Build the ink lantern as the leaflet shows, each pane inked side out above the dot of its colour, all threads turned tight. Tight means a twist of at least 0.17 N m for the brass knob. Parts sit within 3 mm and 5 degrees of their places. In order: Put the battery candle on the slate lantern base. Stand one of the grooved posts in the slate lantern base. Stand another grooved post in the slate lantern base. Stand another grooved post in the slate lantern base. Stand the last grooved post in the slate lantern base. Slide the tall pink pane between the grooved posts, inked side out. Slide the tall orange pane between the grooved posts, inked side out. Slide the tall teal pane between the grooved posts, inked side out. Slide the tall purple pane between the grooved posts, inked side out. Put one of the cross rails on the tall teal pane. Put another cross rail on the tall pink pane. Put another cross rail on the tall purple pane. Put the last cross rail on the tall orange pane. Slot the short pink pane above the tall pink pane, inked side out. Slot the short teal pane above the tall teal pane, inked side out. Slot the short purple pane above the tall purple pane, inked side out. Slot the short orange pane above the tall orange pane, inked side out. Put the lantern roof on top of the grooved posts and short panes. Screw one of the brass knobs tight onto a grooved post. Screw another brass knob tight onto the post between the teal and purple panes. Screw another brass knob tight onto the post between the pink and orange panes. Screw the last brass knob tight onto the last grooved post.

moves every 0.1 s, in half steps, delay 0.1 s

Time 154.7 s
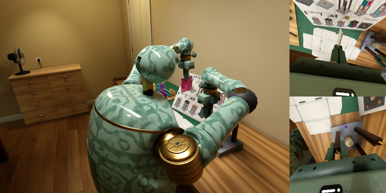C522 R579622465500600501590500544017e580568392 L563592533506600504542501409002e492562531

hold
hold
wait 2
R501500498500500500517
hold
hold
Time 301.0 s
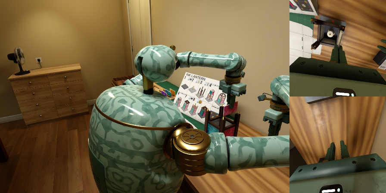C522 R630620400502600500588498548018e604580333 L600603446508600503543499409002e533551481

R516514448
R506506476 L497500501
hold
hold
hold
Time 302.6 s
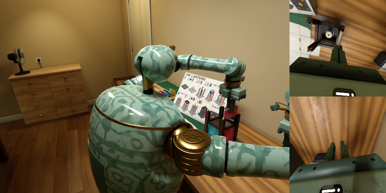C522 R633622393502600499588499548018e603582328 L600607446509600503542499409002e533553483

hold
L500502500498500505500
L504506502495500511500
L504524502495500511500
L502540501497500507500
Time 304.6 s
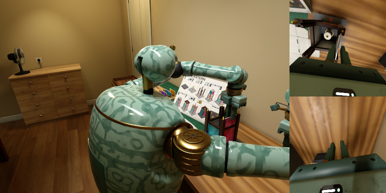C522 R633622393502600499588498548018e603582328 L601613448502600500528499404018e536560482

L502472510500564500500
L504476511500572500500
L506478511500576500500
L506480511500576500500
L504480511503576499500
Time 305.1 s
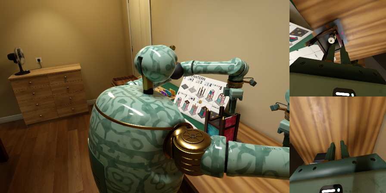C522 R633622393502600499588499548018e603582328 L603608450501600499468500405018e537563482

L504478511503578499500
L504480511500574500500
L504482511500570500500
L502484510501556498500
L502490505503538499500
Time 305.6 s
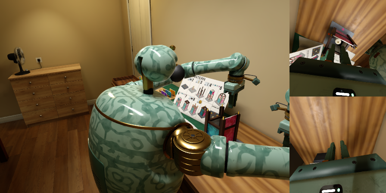C522 R633622393502600499588499548018e603582328 L604603453502600499417501444018e538566482

L501494503502522501500
hold
L498498499500502500500
hold
hold
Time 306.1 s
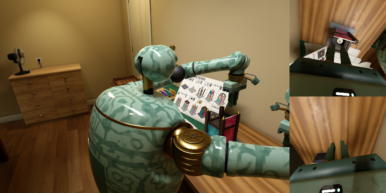C522 R633622393502600499588499548018e603582328 L604603454502600500412501452018e539566481

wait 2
B495504500
B487511499
B478519499
B470525499
B463531498
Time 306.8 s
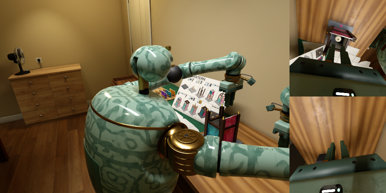C522 R624623394502600500588499548018e592582329 L596603455501600500412501452018e528566483

B459535497
R498498499 B456537498
B455538498
B457537498
B460534498
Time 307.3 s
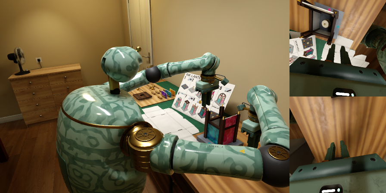C522 R595622398502600499588498547018e562582333 L567602459502600500412501453018e499566488

B466529498
B473523498
B482515499
B491508500
B498505500
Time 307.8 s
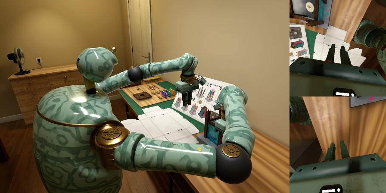C522 R576622400502600499589498546018e546582336 L548602462502600500411502454018e483566490

B501509500
B503516500
B504524499
B504531499
B505538499
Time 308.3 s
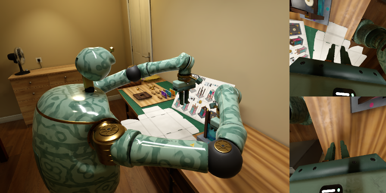C522 R572622409502600500589499546018e542582345 L545603471502600500411501454018e480566500

R497498501 B507544499
B507551499
B507556499
B508561498
B509564498
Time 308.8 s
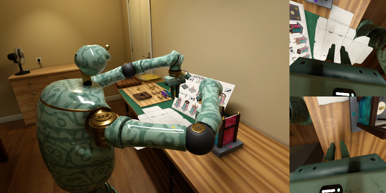C522 R562622434502600500589498546018e531582370 L534602496502600500411501454018e470566525

B510569498
B510571498
B510572498
B509572498
B509572498
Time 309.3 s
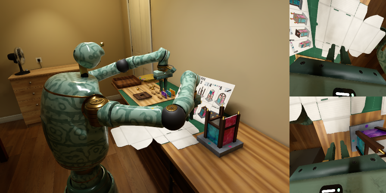C522 R548622469502600499589499545018e516582404 L521603530502600500411501455018e457566560

B510572498
B510570499
B509567499
B508564498
B508559498
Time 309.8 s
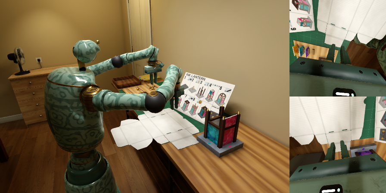C522 R536622499502600499589499545018e503582438 L509603561502600500411501455018e444566594

B508554499
B507549499
B506543499
B505537499
B504530499
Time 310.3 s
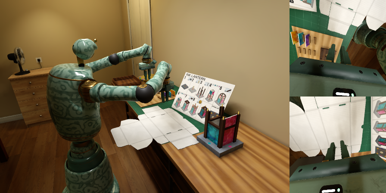C522 R526622523502600499590499544018e493582461 L500603586502600500410501456018e435566617

B503522499
B502514500
hold
B500502500
B502501500
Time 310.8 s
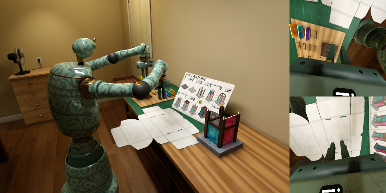C522 R523622531502600499590499544018e491582467 L497603593502600500410501456018e433566624

B505501500
B507502500
B508503499
B510503499
B513504500
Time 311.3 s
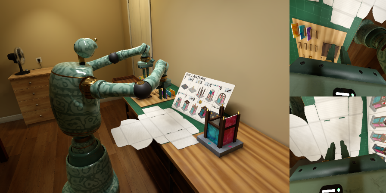C522 R525622533502600499590499544018e494582470 L499603595502600500410501456018e436566626

B515505500
B516506499
B517506499
B519506499
B520507499
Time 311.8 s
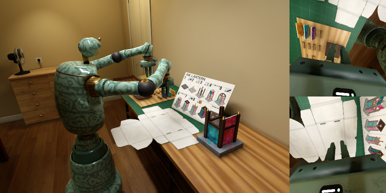C522 R532622540502600499590498544018e500582477 L506602602502600500410502456018e442566633

B521508499
B522508500
B523508500
B522507499
B523507499
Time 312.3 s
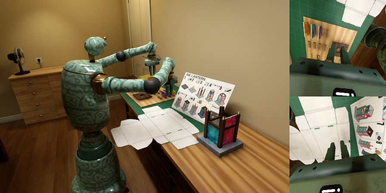C522 R540622548502600499590499544018e508582486 L514603611502600500410501456018e451566642

B523508499
B523508499
B523508499
B522508499
B521508499
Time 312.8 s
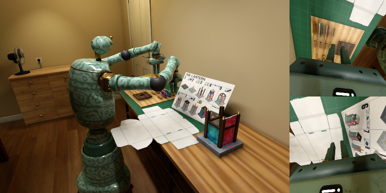C522 R549622557502600499590499543018e516582494 L523603619502600500410501457018e460566651

B520507499
B519506500
B518506500
B516506499
B515505499
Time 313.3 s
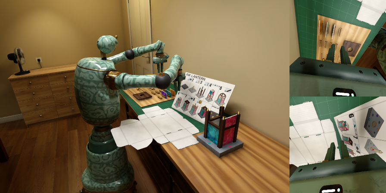C522 R556622565502600499590499543018e523582502 L530603627502600500410501457018e467566659

B513504500
B511504500
B510504499
B508503499
B505502500
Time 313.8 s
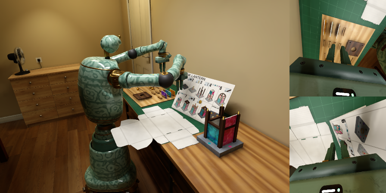C522 R560622569502600499590499543018e527582506 L535602632502600500410501457018e471566663

B503501500
hold
hold
L500542496
L499586493
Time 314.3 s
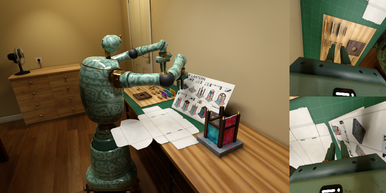C522 R561622570502600499590498543018e528581507 L536606632502600500410502457018e472568664

L500612491
L499616488
L497614488498502499500
L498604490
L499580493
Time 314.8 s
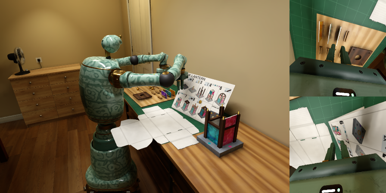C522 R561622570502600499590498543018e528582507 L536633630502600499409501458018e473587667

L499550493500500500500
L500524496
hold
hold
hold
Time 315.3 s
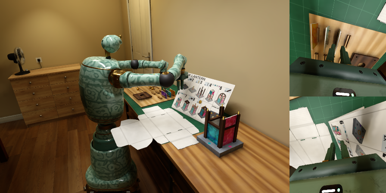C522 R561622570502600499590499543018e528582507 L536643629502600499409501458018e473591667

hold
L499514502
L498530504
L499538502
L499536502
L498528499
